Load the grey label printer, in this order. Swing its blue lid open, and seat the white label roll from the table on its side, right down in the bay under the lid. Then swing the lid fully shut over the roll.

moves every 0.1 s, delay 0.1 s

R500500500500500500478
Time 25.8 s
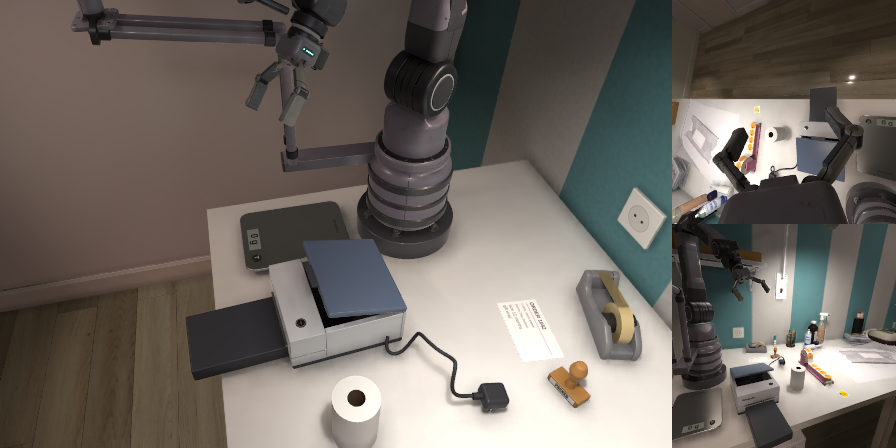C544 R478585393455572447450529582092

R500500500495507494500
R500500500488519486500
R500500500482530477500
R500500500478536472500
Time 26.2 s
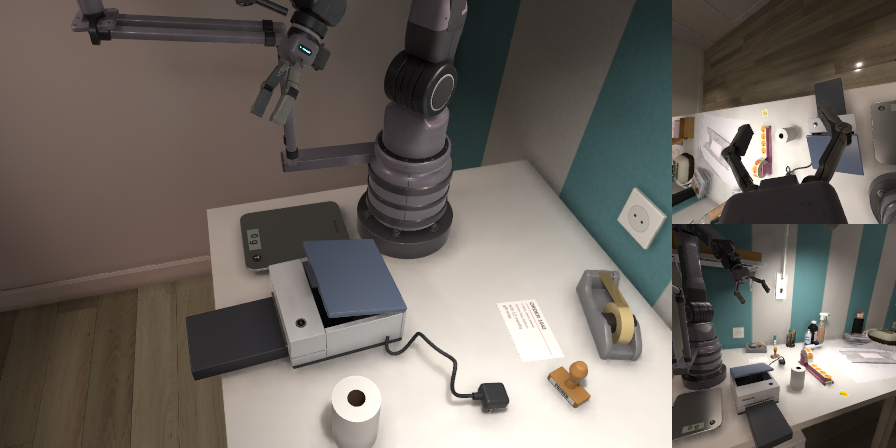C544 R478586393454571447469543585077

R500500500476540469500
R500500500476541469500
R500500500477539470500
R500500500478536473500
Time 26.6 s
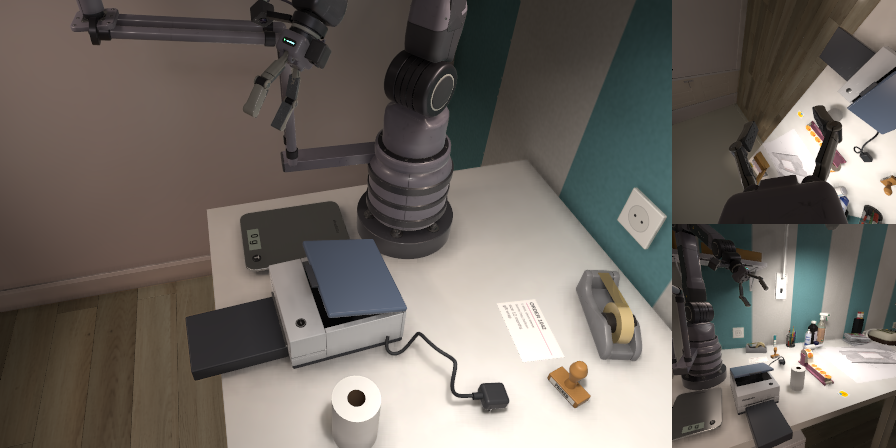C544 R478585393454572447537569562070

R500505500485528477500
R500513499495518481500
R499518499502512483500
R499520499505511483500
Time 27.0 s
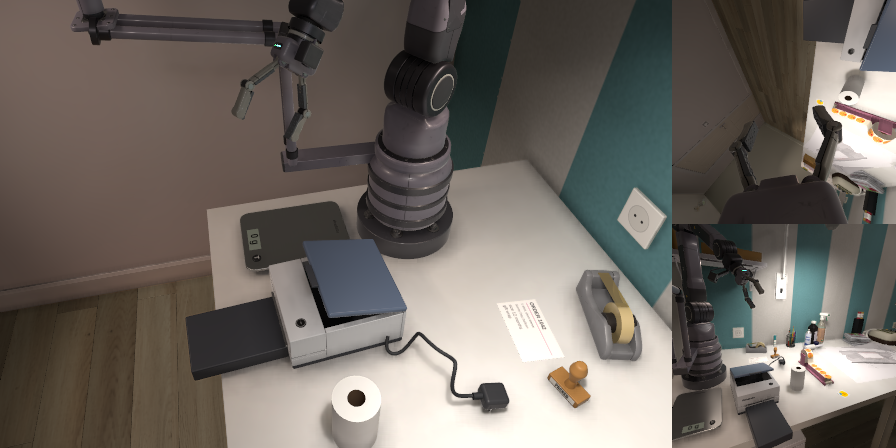C544 R478589393459576451574560530070

R500520499505511484500
R500520499505511485500
R500519499505511486500
R499519499506512486500
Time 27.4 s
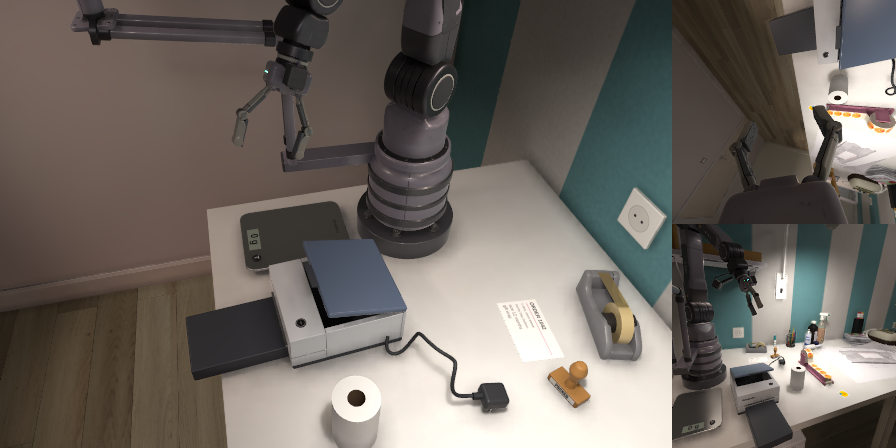C544 R477597392470587461590539520070

R499519499506512486500
R500519499506512486500
R500518499506513487500
R500518499507513487500
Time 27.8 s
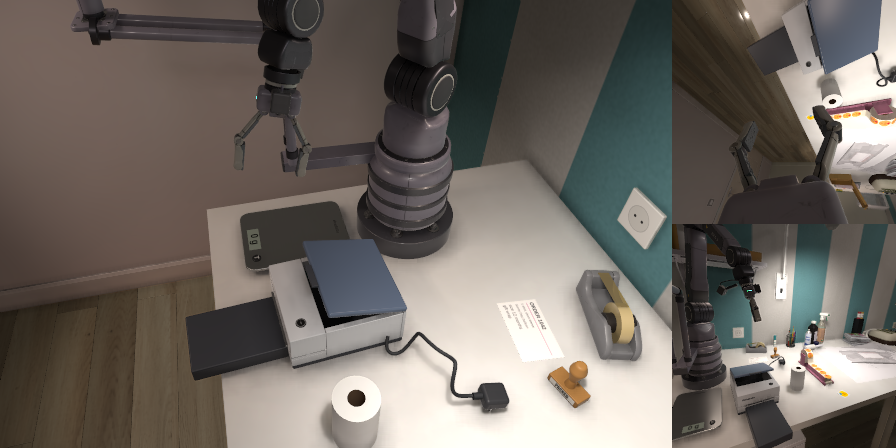C544 R477604392482594471597521507070

R500518499508513488500
R500518499508513488500
R500517499508513489500
R499517499508514489500
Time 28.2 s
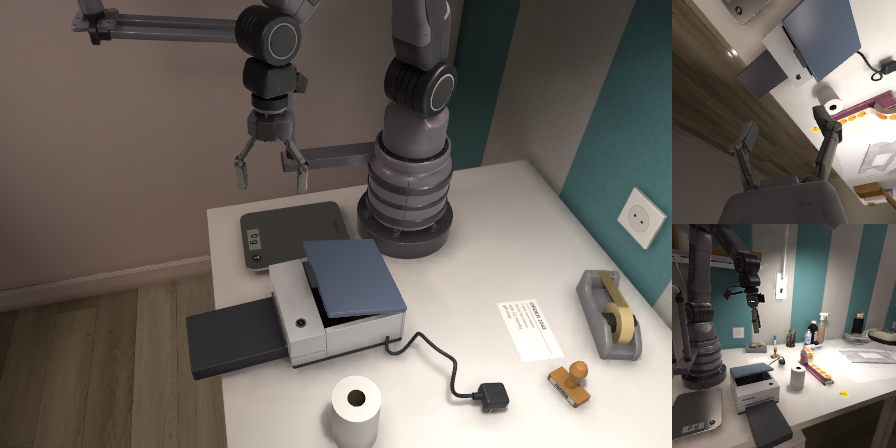C544 R477613391497599485599501487070

R499517499508514489500
R500517499508514490500
R500516500508514490500
R500516500509514490500
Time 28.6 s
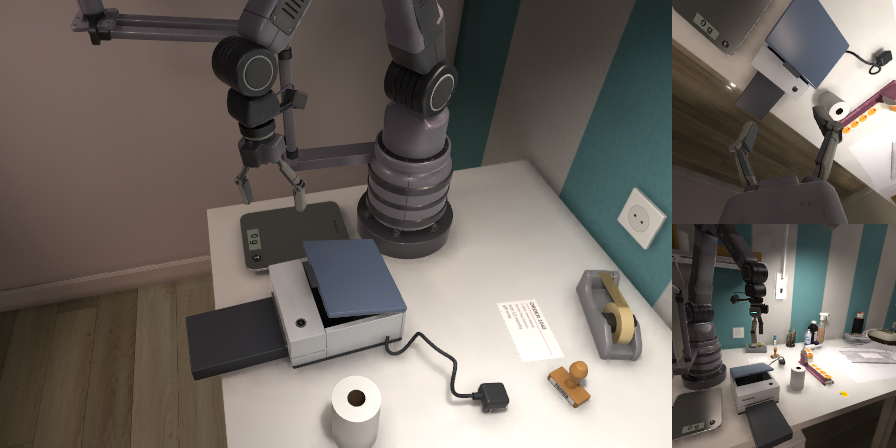C544 R477620391510599495594489467070

R499516499509514491500
R500517499509514491500
R500517499510514491500
R500516499510514491500
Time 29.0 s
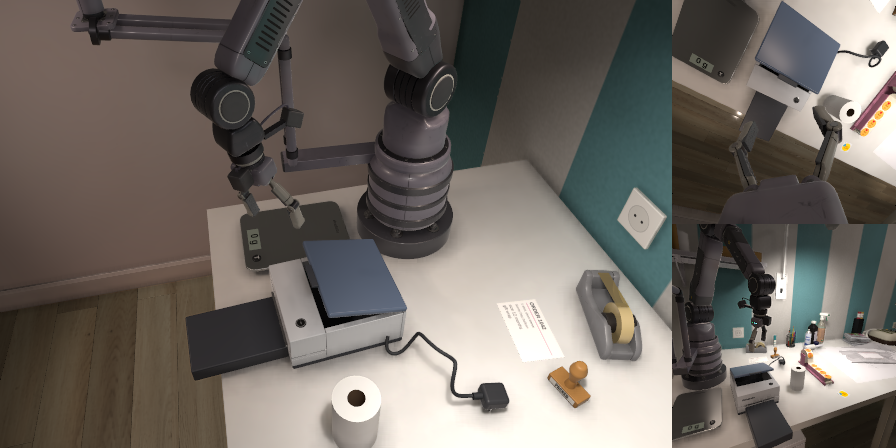C544 R477626391525597504582482446070

R500516499510514491500
R501516500510514491500
R501516500510514492500
R501515500511514492500
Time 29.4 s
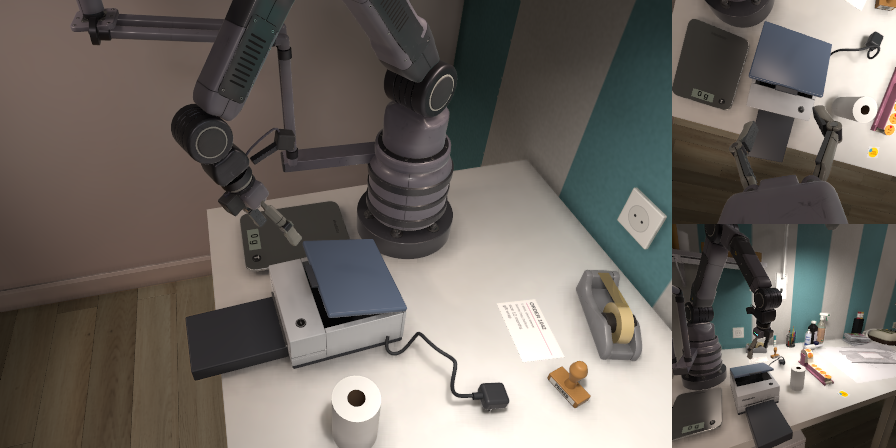C544 R477633391539591512567481428070

R501515500511513492500
R501516500511513491500
R502516500511513491500
R503515500511513492500
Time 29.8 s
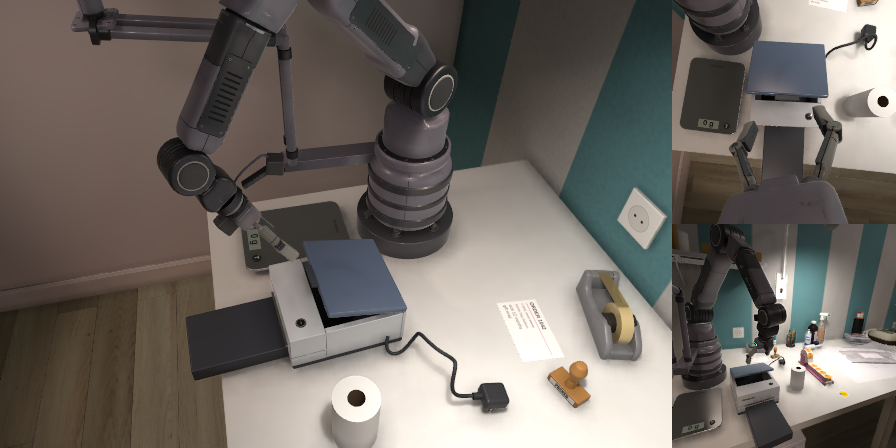C544 R478640391553583516549485414070

R503514500511512492500
R503513500511512492500
R503512500510510493500
R504511501508508494500
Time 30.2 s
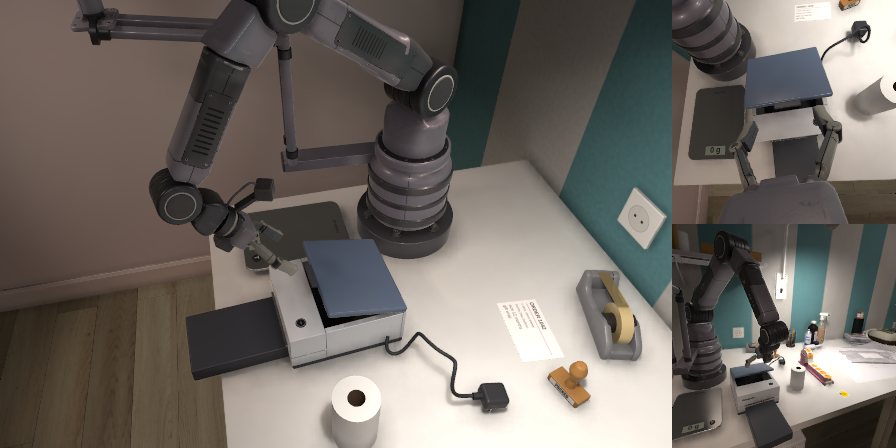C544 R479645391566573518532495405070

R504510501506504495500
R504509501503501497500
R503506501502500498500
R502504501
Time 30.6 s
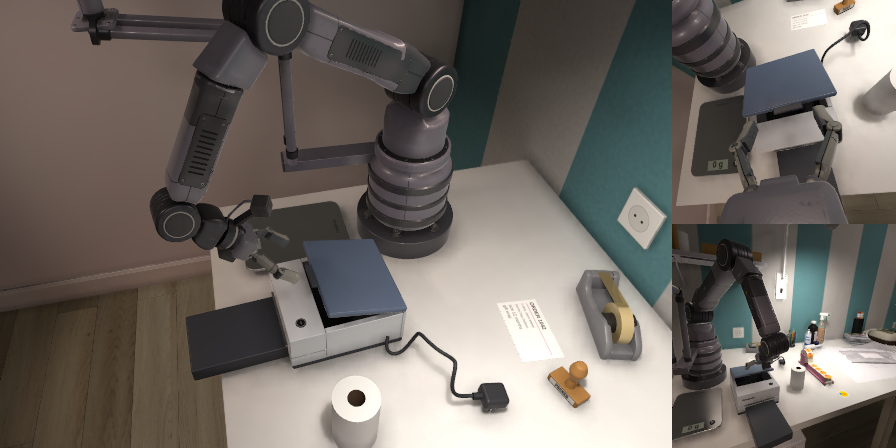C544 R481649391571568520527500404070

hold
hold
R501501500
R504507500
R508514501
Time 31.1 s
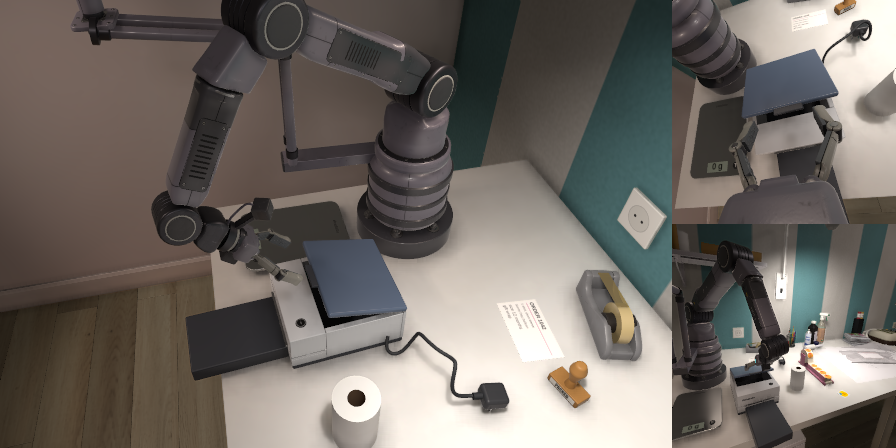C544 R481650391572567520527500404070

R510518502
R511519503
R509516502
R508512502
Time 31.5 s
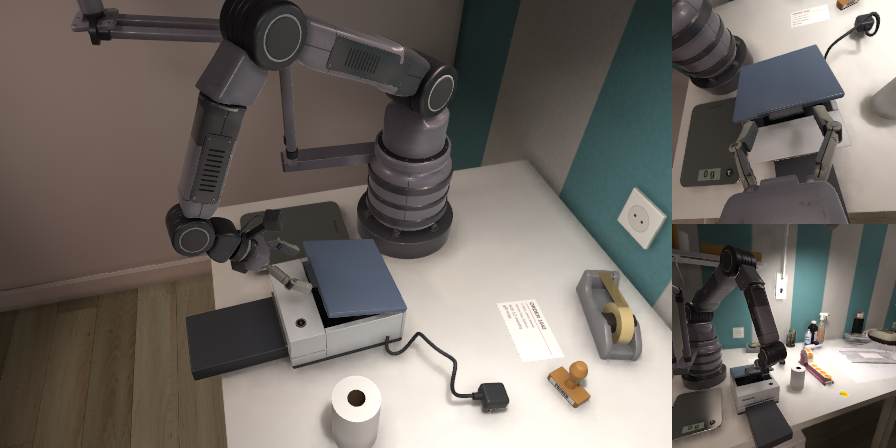C544 R485657392572567520527500404070

R505507501
R503504501500500500470
R502502501
hold
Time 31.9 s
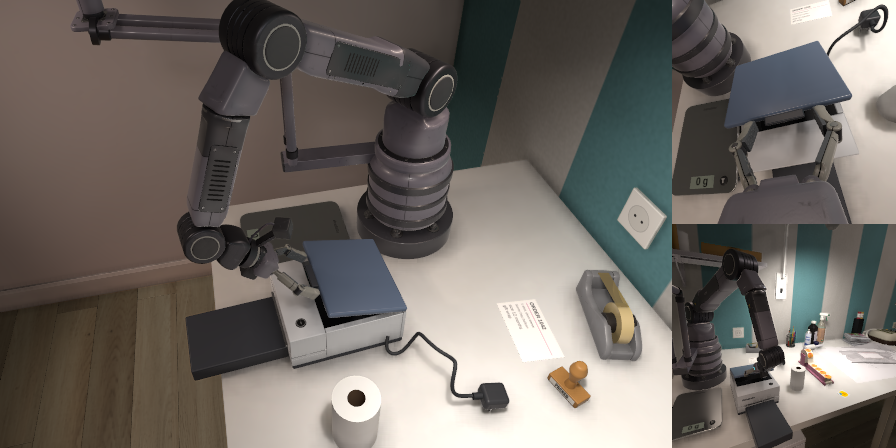C544 R487660392572567520527500404069

R500501500
hold
hold
hold
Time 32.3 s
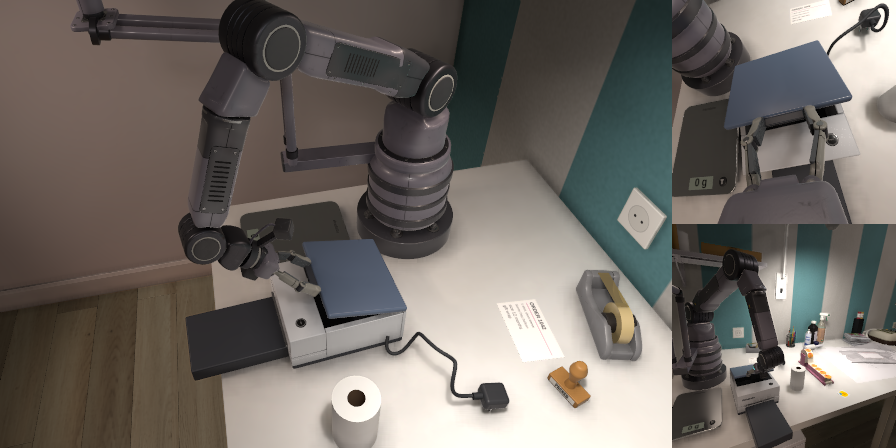C544 R487661392572567520527500404050

R503491501499500501500
R507481503499500503500
R513471504499500504500
R518466506499500504500
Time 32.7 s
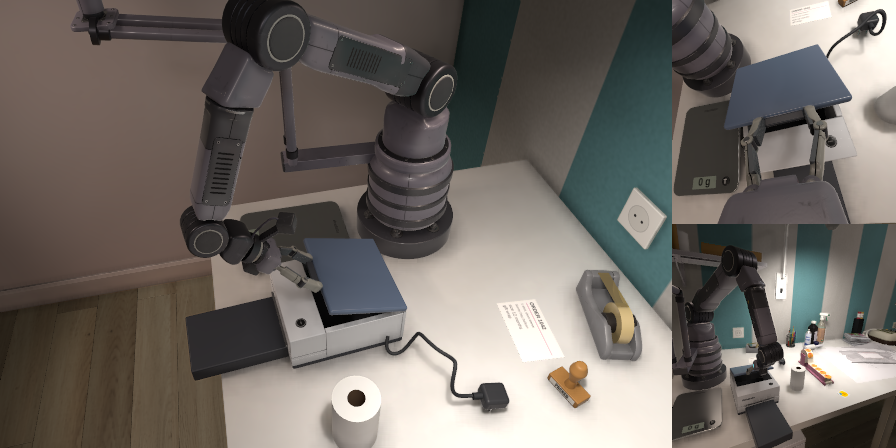C544 R488657392570569519526500404050

R524465508499500504500
R529467509499500504500
R534471511499499504500
R537475512499500505500
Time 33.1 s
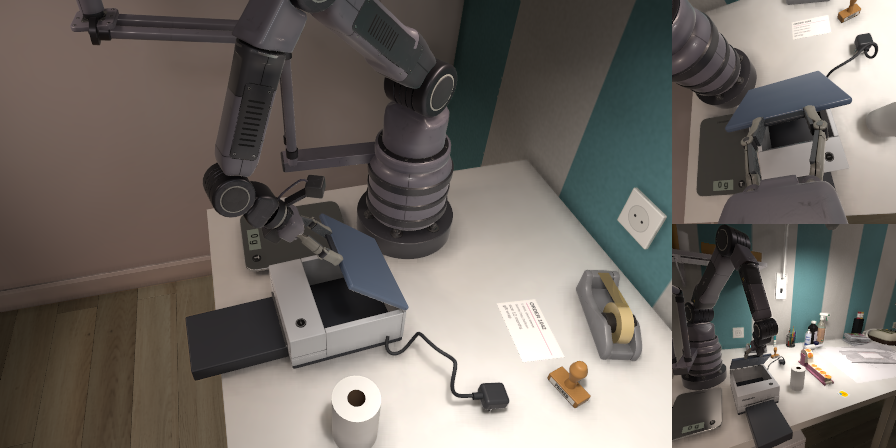C544 R498643395565574518526500404050

R539481513499500505500
R540486513499500504500
R537492512499500503500
R532497510499500503500
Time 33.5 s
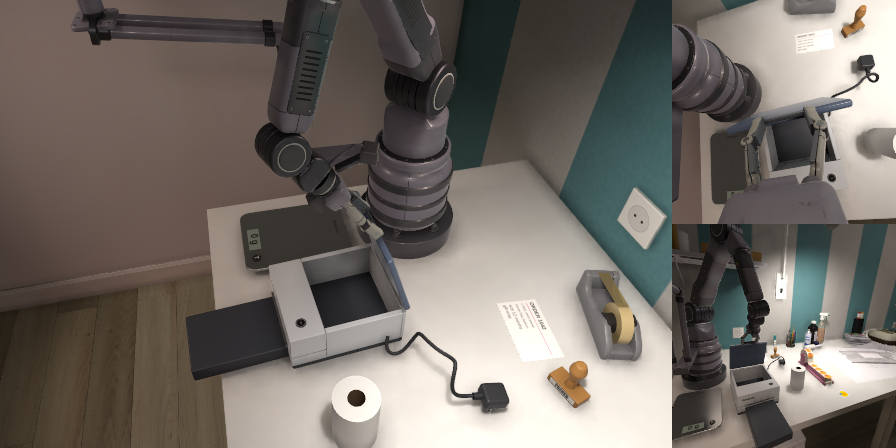C544 R514635400560579516526500404050

R523500507500500502500
R515503505500500501510
R508503502
R504503501
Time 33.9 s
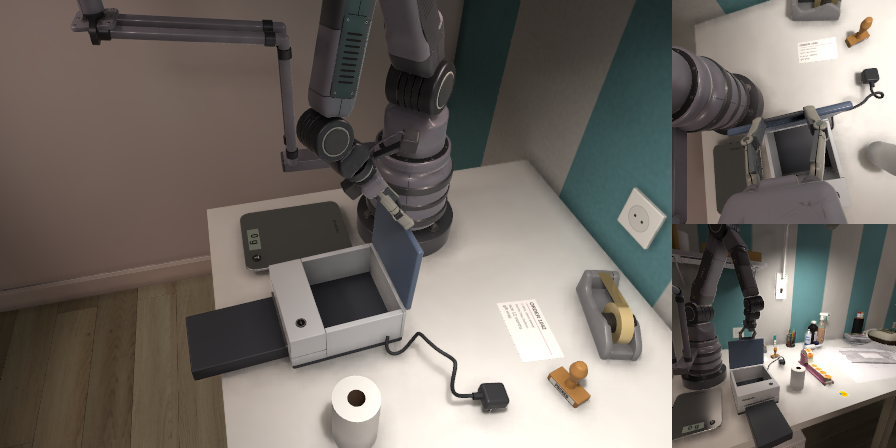C544 R524634403557581515526500404050

hold
hold
hold
R495495497497501502532
R491490495494503504500
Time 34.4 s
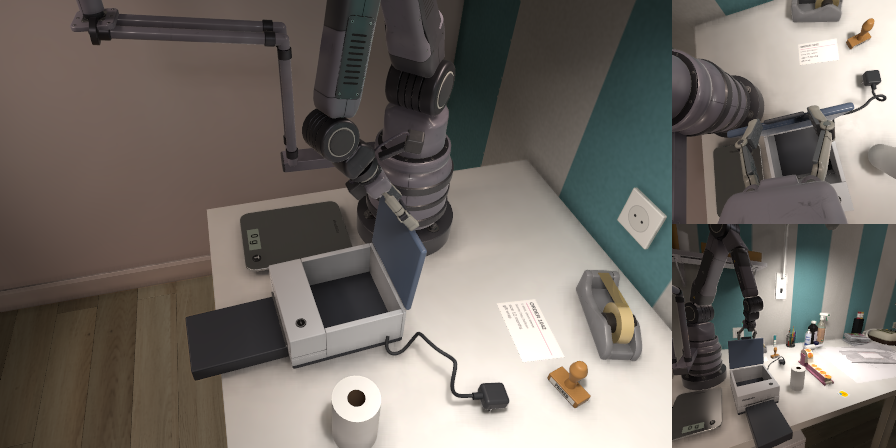C544 R526634403557581516526500404060

R487487490492506504500
R487488485491509502500
R489491481491513500500
R491496481491516497500
